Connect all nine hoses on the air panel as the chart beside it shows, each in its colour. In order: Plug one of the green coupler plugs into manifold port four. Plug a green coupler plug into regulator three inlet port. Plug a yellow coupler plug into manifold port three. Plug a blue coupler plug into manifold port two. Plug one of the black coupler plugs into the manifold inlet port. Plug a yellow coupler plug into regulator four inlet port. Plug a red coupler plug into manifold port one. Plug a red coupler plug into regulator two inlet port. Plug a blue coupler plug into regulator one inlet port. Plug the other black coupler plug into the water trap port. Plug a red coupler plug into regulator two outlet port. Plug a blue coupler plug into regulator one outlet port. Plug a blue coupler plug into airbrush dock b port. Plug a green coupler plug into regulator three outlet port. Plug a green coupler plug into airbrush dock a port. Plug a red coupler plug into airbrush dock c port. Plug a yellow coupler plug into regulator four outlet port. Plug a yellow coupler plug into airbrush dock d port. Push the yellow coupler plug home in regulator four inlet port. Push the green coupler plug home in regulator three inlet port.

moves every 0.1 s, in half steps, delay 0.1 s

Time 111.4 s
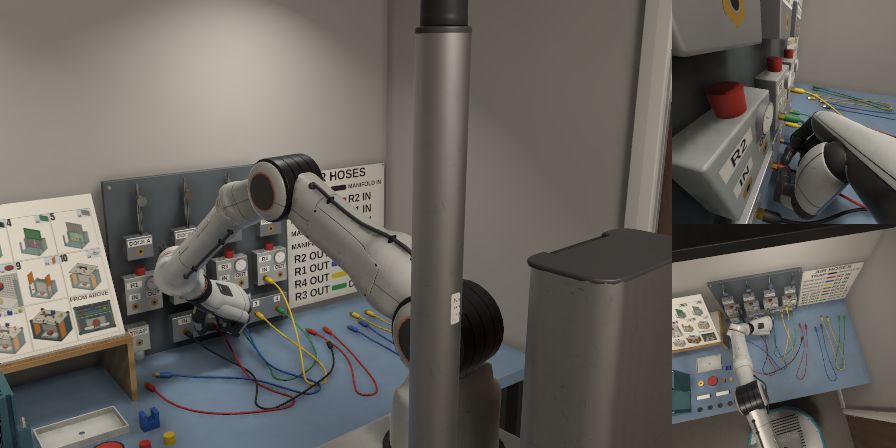C515 R428665630474587543586500552000t521553655i526578658m509564589r485561579l469559572e481555520

R501496498
R503496497
R503496497
R503496497
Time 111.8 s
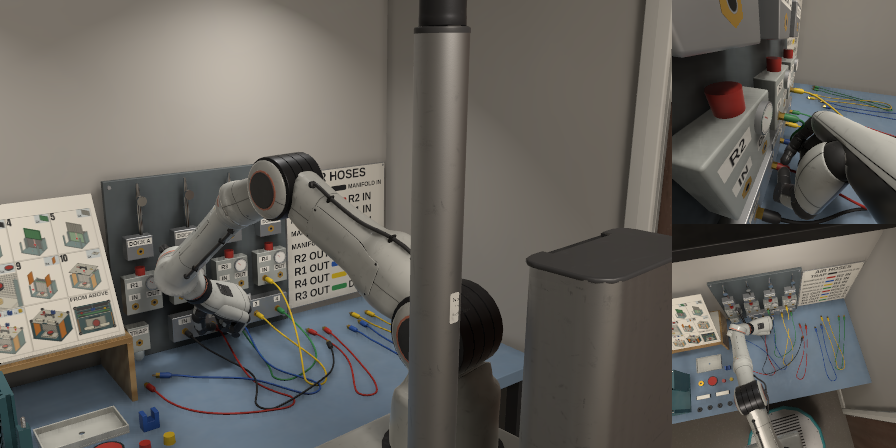C515 R428664630474587543585500552000t522552655i526578658m509564589r485561579l469559572e481555520

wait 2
Rt504519490i504482488m500500501r500500501l500500501
Rt503509494i502492493m500499507r501497504l501499502
Rt502498499i500504498m500498513r500499507l501498506
Rt502494500i499508499m500499508r500498508l501497510
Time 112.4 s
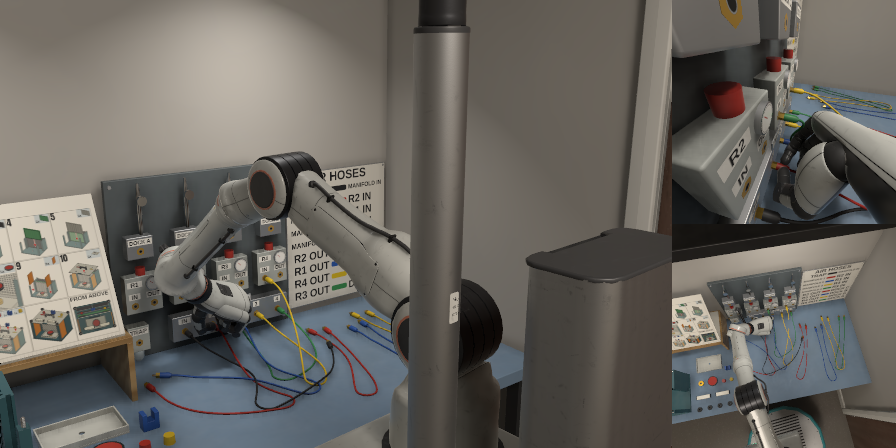C515 R428664630474587542585500552000t523552654i526579657m509562597r486559584l469558575e481554520

Rt501494500i499509500
Ri499507500m499500503r500500503l501499505
Rt500499500i499504500m500499505r500500503l501500502
Rm500500503r500500503l501500502
